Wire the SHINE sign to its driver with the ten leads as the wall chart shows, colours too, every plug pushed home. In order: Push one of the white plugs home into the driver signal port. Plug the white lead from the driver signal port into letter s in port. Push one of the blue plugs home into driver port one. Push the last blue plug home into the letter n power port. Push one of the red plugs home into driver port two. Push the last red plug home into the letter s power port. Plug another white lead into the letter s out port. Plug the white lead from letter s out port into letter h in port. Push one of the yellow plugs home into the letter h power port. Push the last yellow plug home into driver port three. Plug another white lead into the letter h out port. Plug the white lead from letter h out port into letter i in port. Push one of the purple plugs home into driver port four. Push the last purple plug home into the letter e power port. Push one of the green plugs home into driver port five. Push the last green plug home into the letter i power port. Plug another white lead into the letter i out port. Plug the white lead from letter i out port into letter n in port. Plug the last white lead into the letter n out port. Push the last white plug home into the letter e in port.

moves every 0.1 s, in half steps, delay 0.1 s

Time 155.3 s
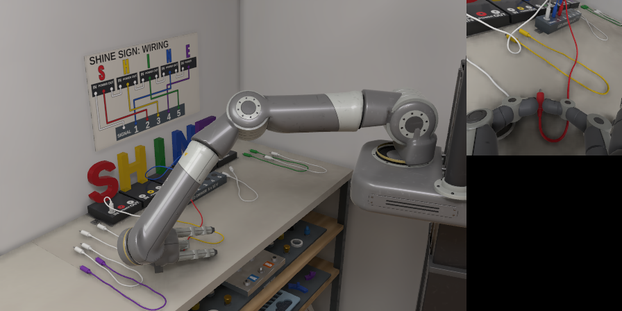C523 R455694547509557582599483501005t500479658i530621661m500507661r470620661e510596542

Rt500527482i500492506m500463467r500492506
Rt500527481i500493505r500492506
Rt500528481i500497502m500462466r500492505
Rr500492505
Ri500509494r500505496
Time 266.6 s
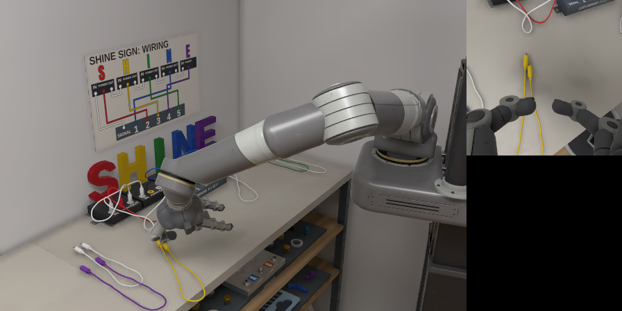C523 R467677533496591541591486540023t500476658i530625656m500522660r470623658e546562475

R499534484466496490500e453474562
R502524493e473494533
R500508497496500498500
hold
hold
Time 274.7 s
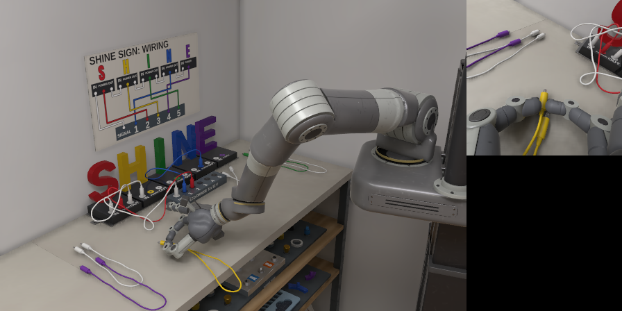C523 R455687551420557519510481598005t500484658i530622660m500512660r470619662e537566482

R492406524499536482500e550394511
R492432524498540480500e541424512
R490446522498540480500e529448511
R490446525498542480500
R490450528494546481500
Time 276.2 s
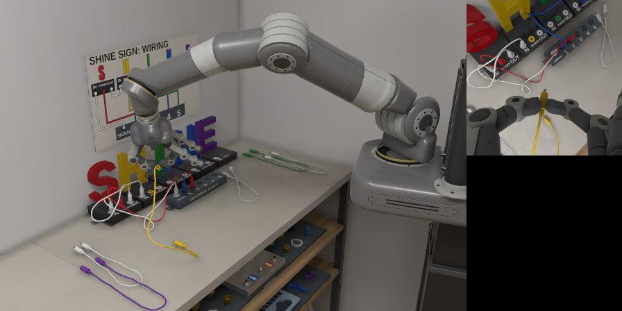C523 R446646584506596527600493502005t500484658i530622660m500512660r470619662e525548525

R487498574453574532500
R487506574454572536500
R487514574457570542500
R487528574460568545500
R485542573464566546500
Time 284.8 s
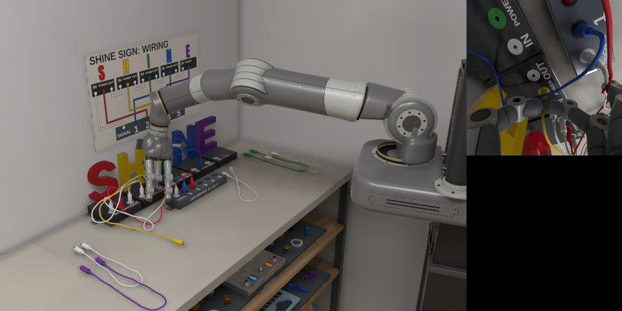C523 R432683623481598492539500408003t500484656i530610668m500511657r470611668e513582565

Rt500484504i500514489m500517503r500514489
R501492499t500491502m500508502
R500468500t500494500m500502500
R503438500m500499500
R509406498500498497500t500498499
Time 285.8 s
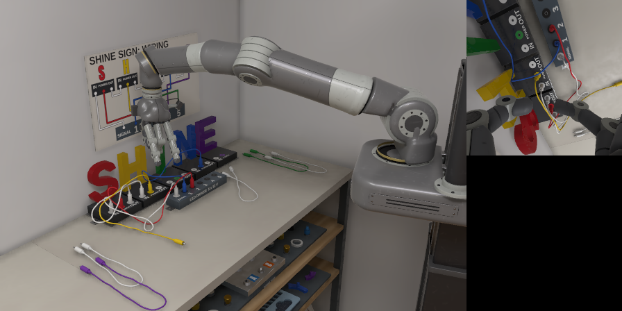C523 R439645617504600505555501416030t500472658i530624657m500525660r470625657e515567556

R528428445537440445500
R519448447538430449500
R512466451536424456500
R509476454533422462500e516488361
R510484458528426472500e532474360
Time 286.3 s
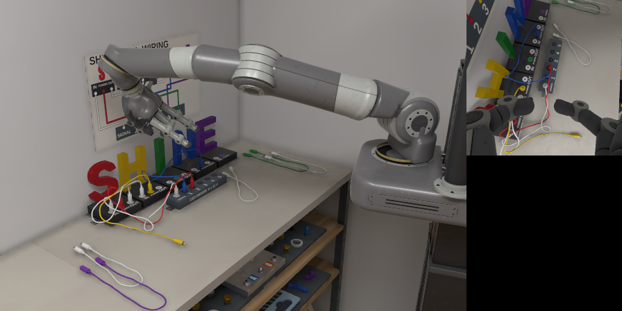C523 R444632605525583549594491467029t500473658i530624657m500525660r470625657e516566528

R512490465524430478500e547460373
R514494468519430482500e558454385
R516498470518432487500e564454398
R514500471516434491500
R514502474513434491500
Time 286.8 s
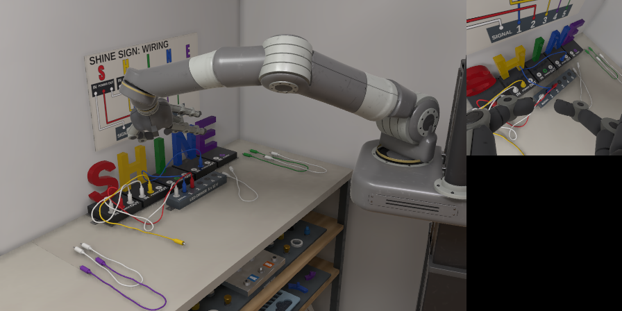C523 R447630597495570571593478528029t500473658i530624657m500525660r470625657e532553500

R515504478510434493500
R517506480509434495500
R517508480504432496500
R515510481503432497500
R515512484501432499500
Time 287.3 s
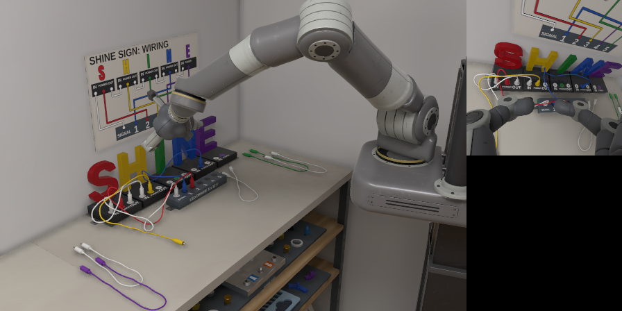C523 R450632591455567560557470577029t500473658i530624657m500525660r470625657e548533500

R513512485500432500500e532418601
R511512485497430500500e525430613
R509512483496430498500e515452608
R511514485494432500500e501474593
R509516486493434501500e489488589
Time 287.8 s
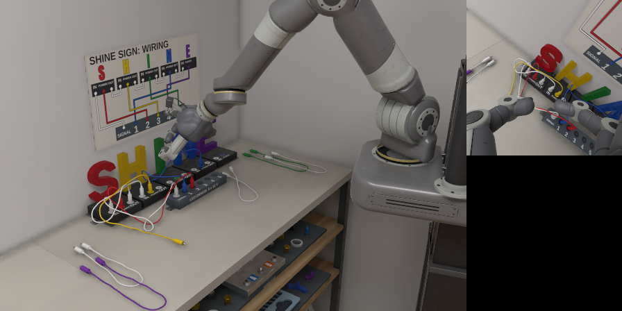C523 R452635585429567520498470595029t500473658i530624657m500525660r470625657e552518525

R508518488492434500500e476502590
R506518492490432498500e465518586
R507522493490428498500e451536586
R506526492489422499500e441552589
R505530490487418498500e435570595
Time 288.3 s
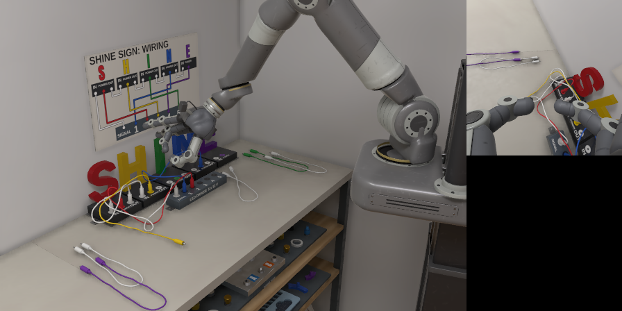C523 R454641580434567466438477575028t500473658i530624657m500525660r470625657e542524547

R503534492487418498500e435582595
R503536492487418498500e439592591
R502538490489424499500
R501540489489430499500
R501540489489434499500
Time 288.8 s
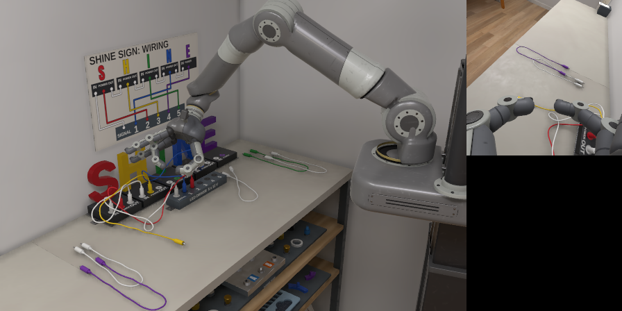C523 R456650575478562425403483515028t500473658i530624657m500525660r470625657e526549569

R501540489492440500500
R501540489493446501500
R501538486493450501500
R502552485494458500500
R504584480497470500500
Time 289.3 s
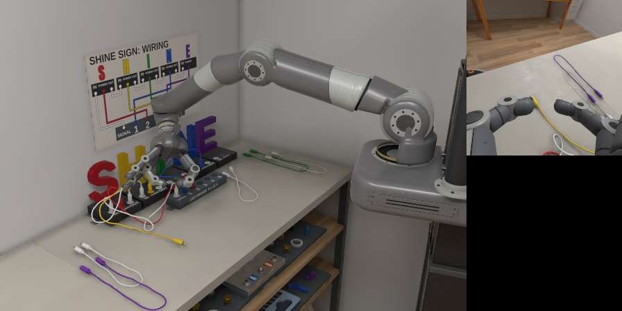C523 R457662571519557420408483466028t500473658i530624657m500525660r470625657e519578580

R507596478499484501500
R505580482499494501500
R502548493
R501522499
hold
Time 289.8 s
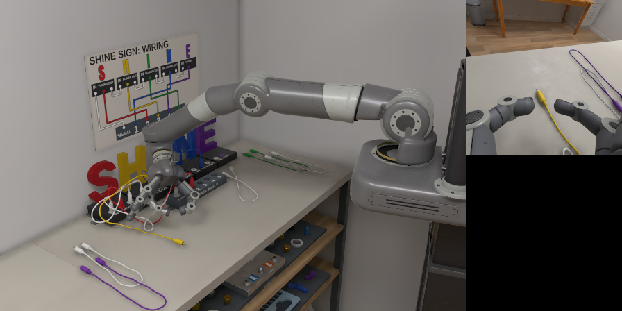C523 R459680568525556421411482459028t500473658i530624657m500525660r470625657e517594580

hold
hold
R504522478500496500500t500499500m500499500
R511544455500494500500t500504498i500497502m500492497r500497502
R511552452501494501500t500502500i500501500m500497500r500500499
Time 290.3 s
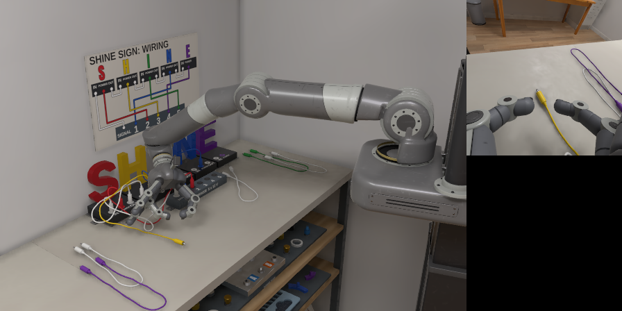C523 R460685563527556422412482457027t500473657i530623658m500523659r470624658e516595576

R507546466501496501500t500505498i500499501m500492497r500498502
R505540482t500511495i500495504m500484492r500495504
R502530493500498500500t500501500i500501500m500498500r500501500
R502520496t500498502m500507504r500502498
R501512499
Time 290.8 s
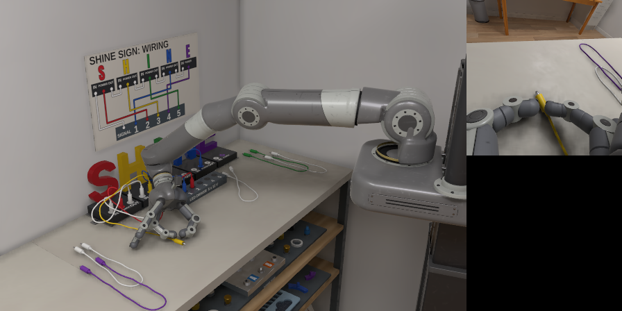C523 R461694558529556422413481454012t500479656i530623658m500514656r470624658e515601573

Rm500509505
Ri500501499r500504496
Rm500501500r500503497
Rt500498501
Rt500505501m500495499r500504496
Rm500495500
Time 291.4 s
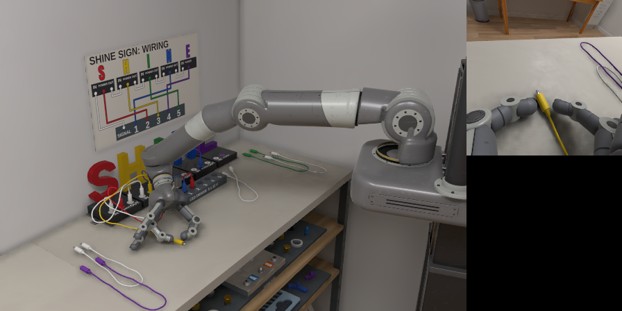C523 R461694558529557423413482454022t500477657i530625657m500522660r470620661e515601573

R500504500m500495500r500505496
Rt500504500m500495500
Rm500495500
Rt500504500m500495500
Rt500504500m500501500
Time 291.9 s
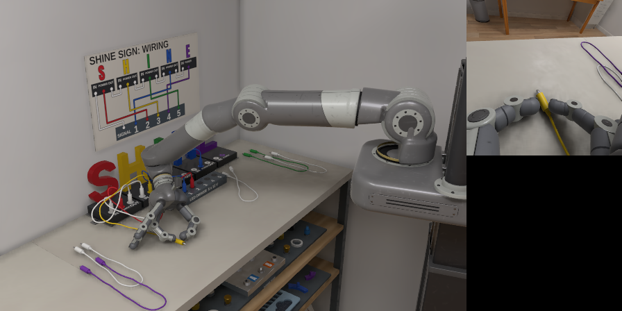C523 R461695558529557423413482454010t500482658i530625657m500515660r470624657e515601573

Rt500499500m500499500
Rt500506495i500496503m500487492r500498502
Rt500503497i500493506m500489495r500496503
Rt500504498i500493506m500492496r500496504
Rt500505498i500495504m500493497r500496503
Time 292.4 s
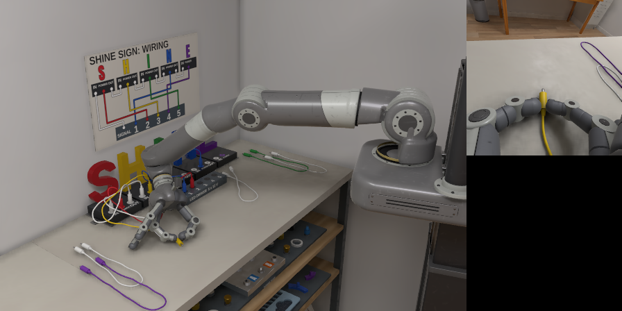C523 R461695558529557423413482454006t500483657i530620660m500512659r470622660e515602573

Ri500496503m500492496r500495504
Rt500506497i500497502m500491496
Rt500507497i500497502m500490495r500495504
hold
Rt500508496m500488494r500497502
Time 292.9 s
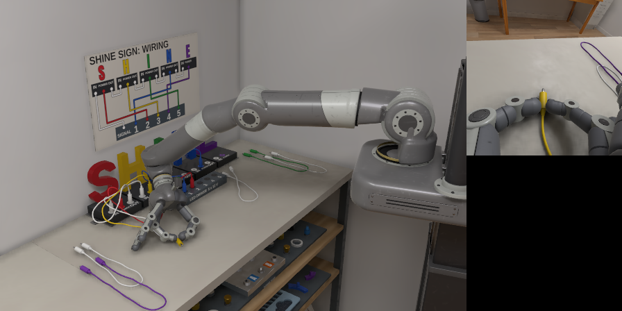C523 R461695558529557423413482454006t500483658i530615665m500512659r470616664e515602573

hold
Rt500509495i500498502m500486493r500498501
hold
Rt500510495i500498502m500485492r500497502
Rt500510494i500498501m500484491
hold
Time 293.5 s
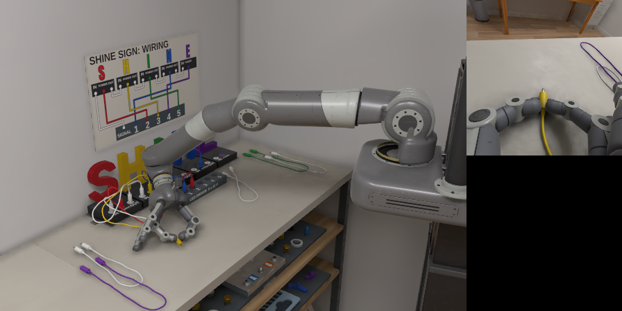C523 R461695558528557423413481454005t500483658i530611668m500512660r470613666e515601573

Rt500511494m500483490r500497502
Rt500512493i500499501m500482489
hold
Rt500513492i500498501m500481488r500496502
hold
Rt500514492i500498501m500479487r500496503
hold
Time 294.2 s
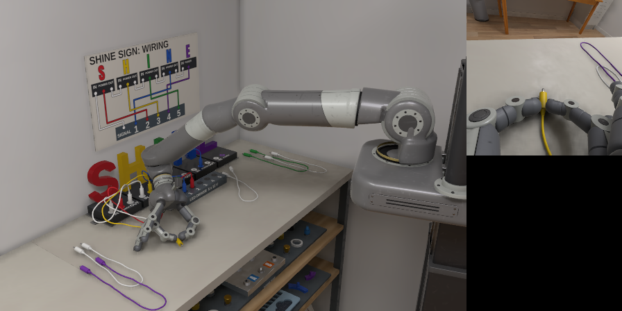C523 R461695558528557423413481454005t500484658i530609669m500512660r470611667e515601573

hold
Rt500515491i500498501m500478486r500495503
Rt500515490m500477485
hold
Rt500516490i500498501m500476484r500495503
Rt500517489m500475483
hold
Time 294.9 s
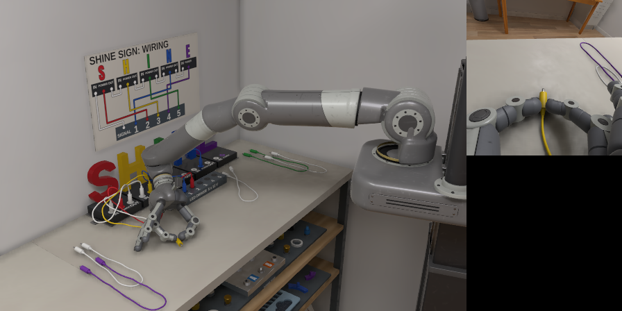C523 R461694558528557423413481454005t500484658i530606670m500512660r470610668e515601573

Rt500517488i500498501m500474482r500494504
hold
Rt500518488i500498501m500473481r500493504
hold
Rt500519487i500498501m500472480
Rt500520486i500498502m500471479r500493504
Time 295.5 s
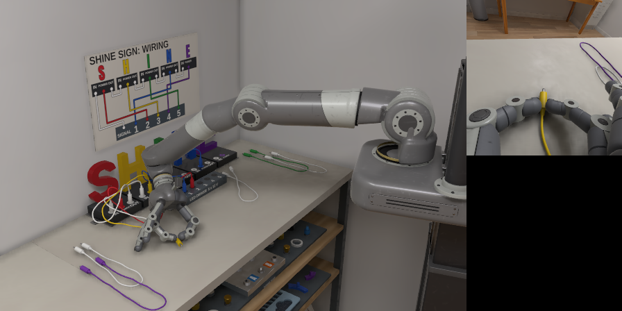C523 R461694558528557422413480455005t500484659i530603672m500512660r470608669e515601573

hold
hold
Rt500521485i500498501m500470477r500492505
hold
Rt500522484m500469476
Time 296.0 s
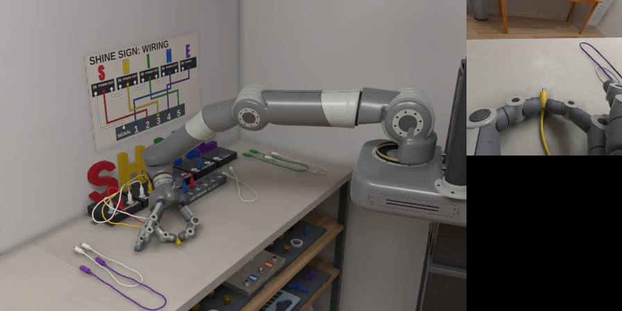C523 R461694558528557422413480455005t500484659i530601674m500512660r470608670e515601573

Ri500498501m500468476r500493504
hold
Rt500522483i500508495m500467474r500507495
Ri500522485r500520485
Ri500522485r500521483
Ri500518487r500520482
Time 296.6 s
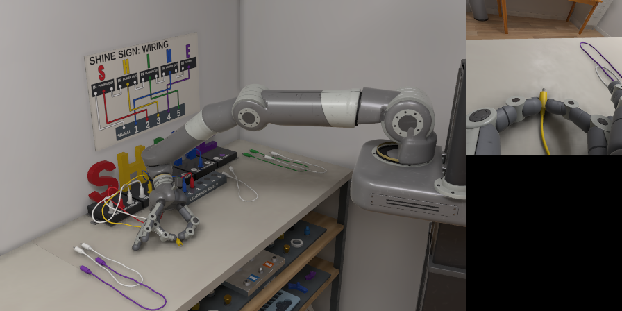C523 R461694558528557423413481454005t500484659i530617663m500512660r470624658e515601573

Ri500510492r500505495
Rr500501499
Rr500497503
hold
hold
hold
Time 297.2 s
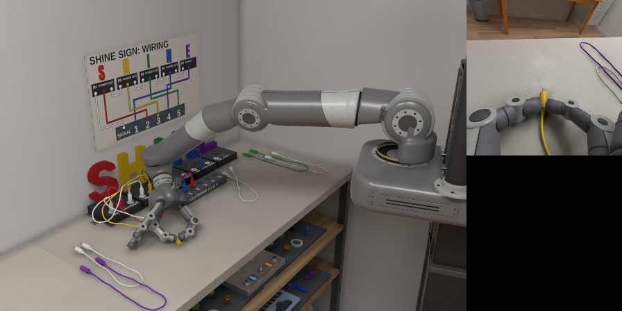C523 R461694558528557423413481454005t500484659i530626655m500512660r470625657e515602573

R503474500
R503444503501502499500
R501422510503514500500
R505420514504528499500
R506422519504538499500
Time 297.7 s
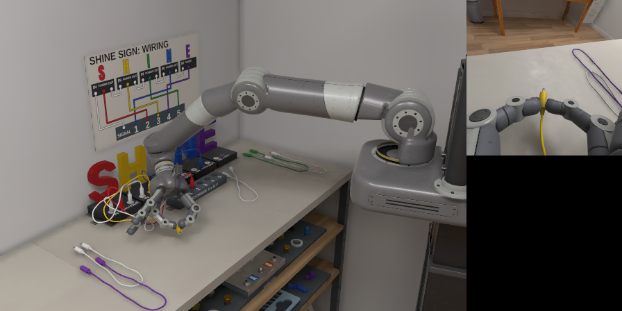C523 R461680560520558421408483464005t500484659i530626655m500512660r470625657e515582571

R508436520506546500500e519388477
R508450520508552500500e523396466
R506454519510556499500
R508454520511562498500
R509454524513568499500
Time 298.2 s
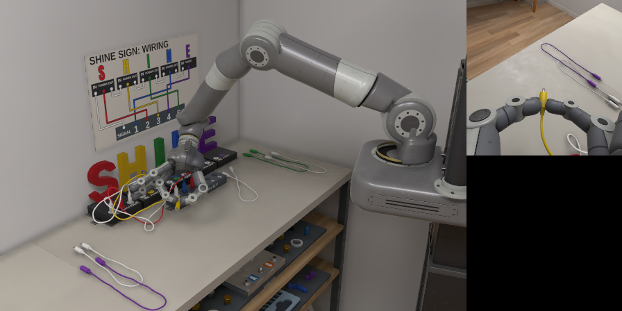C523 R462665565479565427402484514005t500484659i530626655m500512660r470625657e523552562

R509456524516574499500
R510456526517580498500e559402422
R509458527517584498500e563410412
R507462529516584496500e568424411
R504468529516582494500e568438414
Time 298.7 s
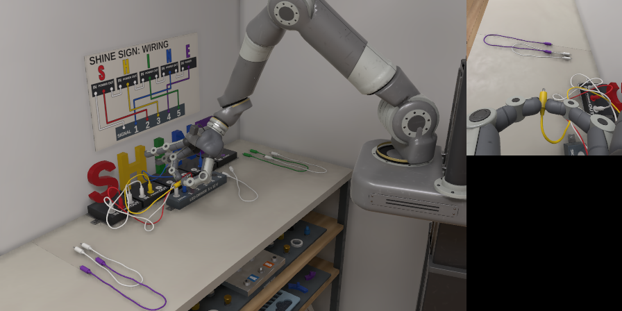C523 R463653574438573471438478576005t500484659i530626655m500512660r470625657e540526542

R502470528516578494500e562452416
R502472528513576494500e550468422
R500476527510572493500
R499480525507568493500e525494442
R495482527506564492500e514500462
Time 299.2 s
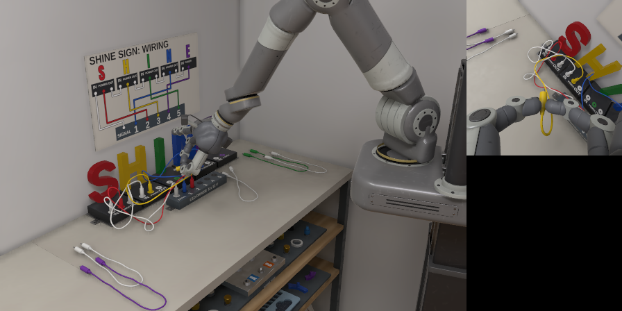C523 R464647584441578523500472596005t500484659i530626655m500512660r470625657e553518524

R492482529505562493500e507496499
R490482531502560493500e497496524
R491482532499560493500
R494486535492564491500
R492486542489570491500
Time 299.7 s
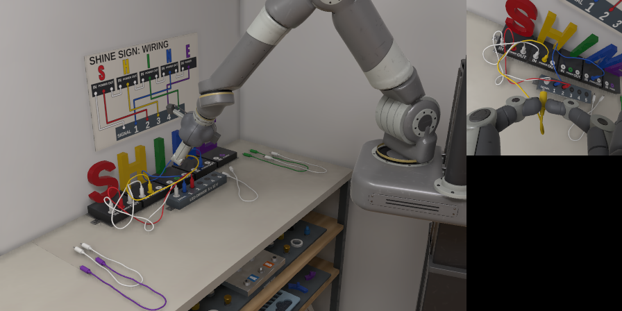C523 R464642594470582549553471580005t500484659i530626655m500512660r470625657e551518529

R493488552482576492500
R494490562472580493500
R495494569465580494500
R498500572458576498500
R501506575450570502500
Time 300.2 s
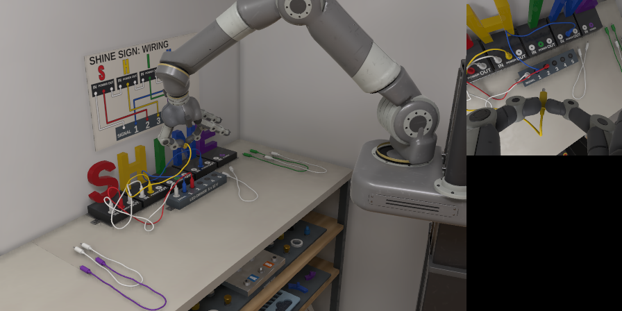C523 R464640609508595531594482529005t500484659i530626655m500512660r470625657e537530547

R503514584442562507500e463564617
R506522587437556511500e464580612
R505532580438544516500e472588612
R504540572444532519500e488590617
R507548570447526519500e507596629
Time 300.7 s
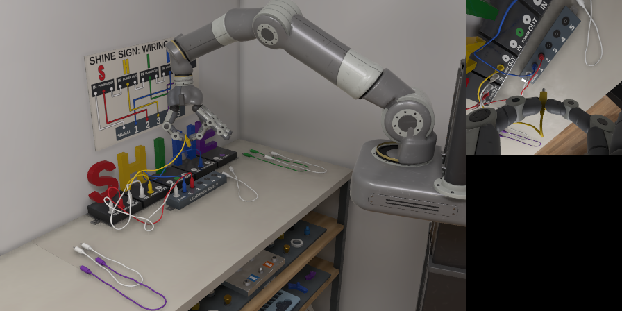C523 R465645626504597478599494490005t500484659i530626655m500511660r470625657e529546571

R508562566451520518500
R508578563458516516500
R507594553468510513500e538626606
R505612541e531624575
R504608529497502503500
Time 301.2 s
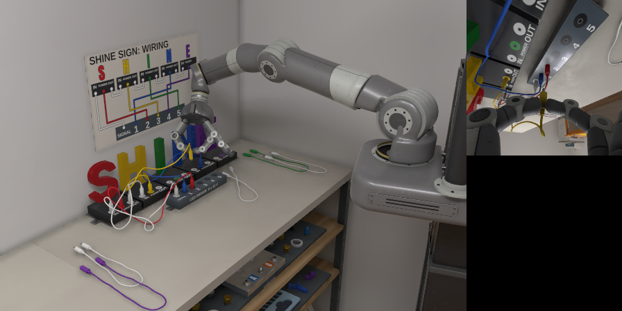C523 R466668642486581444597500477005t500484659i530626655m500511660r470625657e535583607

R502586514501502501500
R507556505
R516530499
R522514494
R526504490
